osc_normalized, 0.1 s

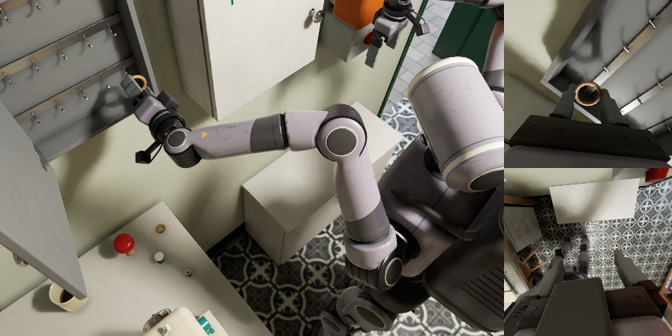R 376 -251 452, 0 0 -100, 0 -100 0, 94. L 638 353 583, 98 -20 -8, 17 48 86, 44. Camera 37 623 1217, 37 -39 -84, -73 -69 0

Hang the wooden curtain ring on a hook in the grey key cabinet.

[0.000, 0.000, 0.000, 0.000, 0.000, 0.000, -1.00, 0.065, -0.010, -0.004, 0.000, 0.000, 0.000, 0.28]
